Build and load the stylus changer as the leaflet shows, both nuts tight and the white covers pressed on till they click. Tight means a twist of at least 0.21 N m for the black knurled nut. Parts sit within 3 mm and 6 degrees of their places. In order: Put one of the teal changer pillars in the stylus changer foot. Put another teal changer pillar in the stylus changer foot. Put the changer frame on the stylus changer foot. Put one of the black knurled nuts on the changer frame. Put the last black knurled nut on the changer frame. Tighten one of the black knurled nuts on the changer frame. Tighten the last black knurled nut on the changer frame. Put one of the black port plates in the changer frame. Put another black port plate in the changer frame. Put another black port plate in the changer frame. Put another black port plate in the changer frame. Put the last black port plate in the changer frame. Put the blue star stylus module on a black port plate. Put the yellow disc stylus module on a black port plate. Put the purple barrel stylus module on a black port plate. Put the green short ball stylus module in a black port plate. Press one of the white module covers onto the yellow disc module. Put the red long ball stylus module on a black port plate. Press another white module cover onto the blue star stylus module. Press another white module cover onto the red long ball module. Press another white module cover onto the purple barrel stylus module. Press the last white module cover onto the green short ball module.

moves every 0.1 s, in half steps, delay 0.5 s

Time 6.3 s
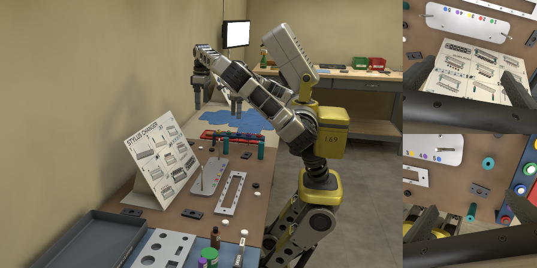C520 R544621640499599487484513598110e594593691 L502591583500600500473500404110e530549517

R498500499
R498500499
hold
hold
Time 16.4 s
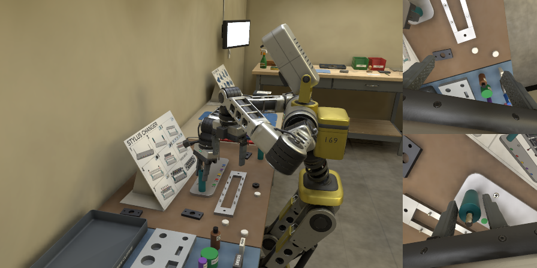C520 R502654546485598491451500587042e542598615 L525616505500600500569500427110e557585445

R568502581506514487508e506494579 L501502503
R571506583507514485500e511504582 L503510511500496500500
R571508583507514485500e517504580 L504522524500490500500
R573508584507514485500 L509540543500484500500
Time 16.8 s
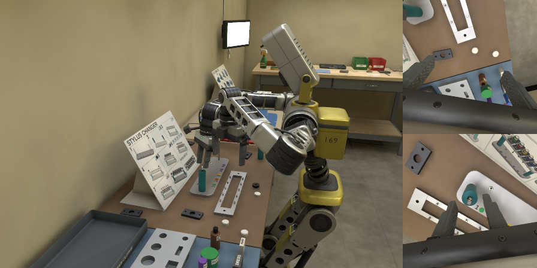C520 R505640550487599492453501588042e542592622 L525616505500600500569500427110e557585445

R573506584507514485500 L512554561500480500484
R573506584507514485500 L515564572500476500500
R573508584505514484500 L515566575500474500500
R573508584505514484500 L515568575502472501500
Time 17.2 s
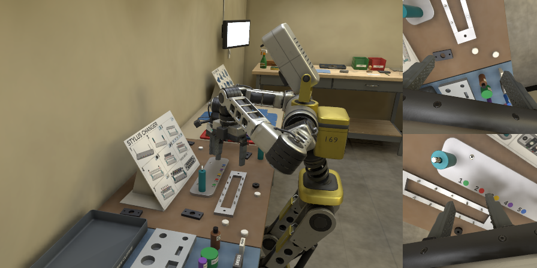C520 R520640566495600497462501592050e545591639 L525618507500600500570500429110e556584446

R574506582504514486500 L514568577502472501500
R572506581502514485500 L514568577502474501500
R572506581502514485500 L514568577502474501500
R574506582503514483500e571504571 L514566574502474501500
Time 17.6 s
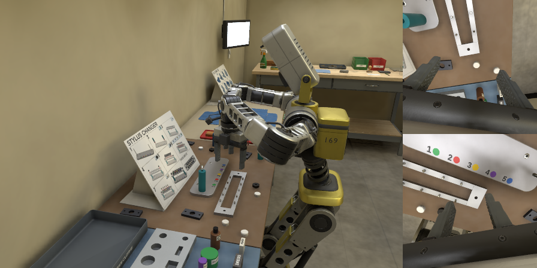C520 R535641584504600501471500596050e551593656 L528630520500600499581499441094e548577453

R574506582503514483500e581502570 L513562567502476501500
R572506581502514485500 L510552546502482501500
R573506580502514485500 L503538523503488499500
R571504576502512485500 L500520507
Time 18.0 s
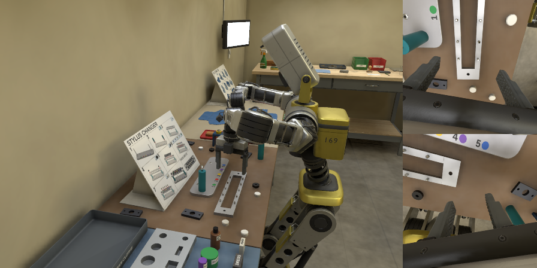C520 R550642602514599502482501598050e563595672 L531644536500600499591500458094e533570470

R564506572502512485500
R546514551502510489500
R526522527502506492500
R508516510
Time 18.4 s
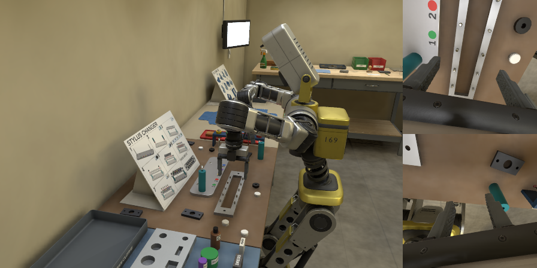C520 R566643619525597501492501600050e583596686 L534657548500600499596500472094e523571484

L498500499
hold
hold
R500522500 L500518500
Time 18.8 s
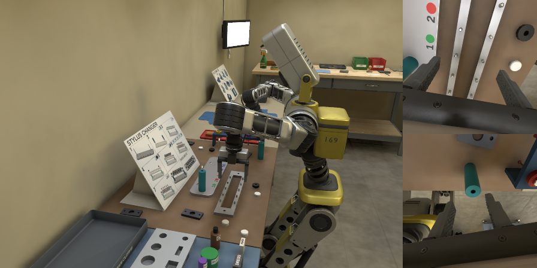C520 R578645632533595500500500600050e599598692 L534658548500600500596500474094e523572484

R500546500 L500536500
R500556500 L500544500
R500550500 L500544500499500502500e485536510
R501534498 L500544500e485546502
R500516500500500500460 L500542500
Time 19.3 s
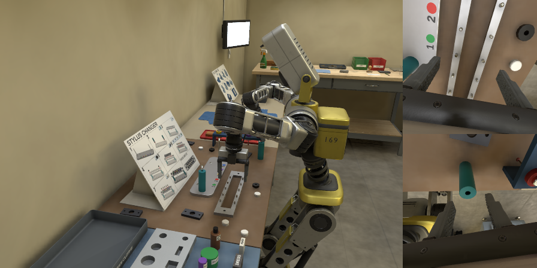C520 R578647633534594500500500600050e599599692 L534658548500600500596500474094e522572484

R498506499500500500460 L500528500
R500502500499500502460 L500514500
R500502500499500502490
R500502500500500500490 L500502500
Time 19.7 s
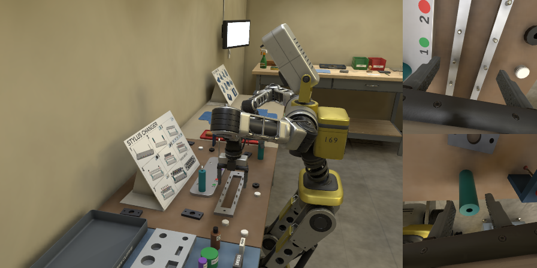C520 R578658633534594500500500600050e600604692 L534668548500600500596500474094e519580487

R498502499500500500490 L500500500500500500460
L500500500500500500460
L500500500500500500460
L500500500500500500490
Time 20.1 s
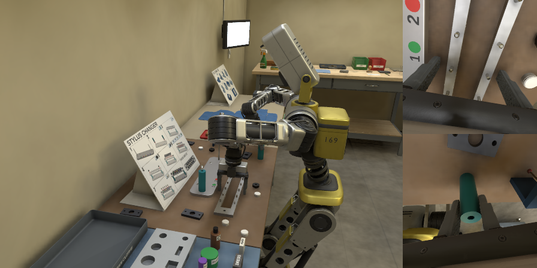C520 R578659632534594500500500600029e600604692 L534673548499600500596501474094e518583487

L500500500500500500490
L500500500500500500490
hold
hold
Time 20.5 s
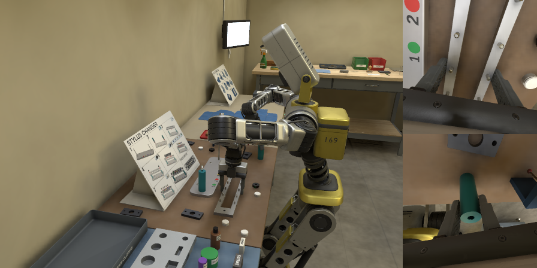C520 R578659632534594500500500600030e599604692 L534673548499600500596501474072e518583487

R500498500
R500486500
R496468500 L500498500
R481446496 L500484500
R461430491e462468493 L500470500
R438432486 L500460500
R419444483 L500460500
R411450481 L500474500
R412450479e433454464 L499488502
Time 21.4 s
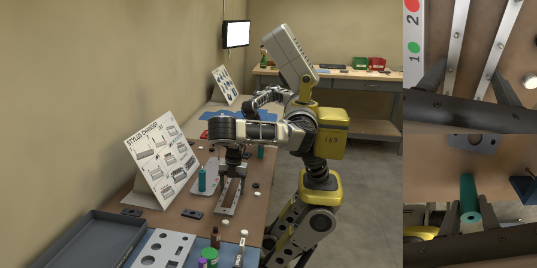C520 R577655632534594500500500600030e598601692 L534673548499600500596500474072e518583487

R412450479e443434463
R411450481e447432456
R411450481e448440450
R411450481e452442445
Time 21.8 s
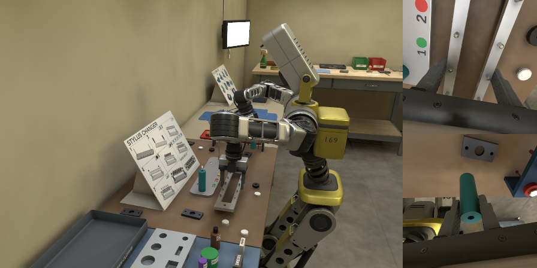C520 R563641629534594500500500600030e584596687 L534666548499600500597501474072e520579485

R414450480e456442441
R422456483e463452442
R448482489e474476461
R477508495
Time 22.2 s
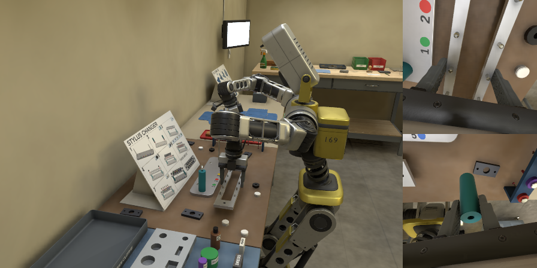C520 R544630625535594500500500600030e572582677 L534665548499600500596501474072e520579485

R493516500
hold
hold
hold
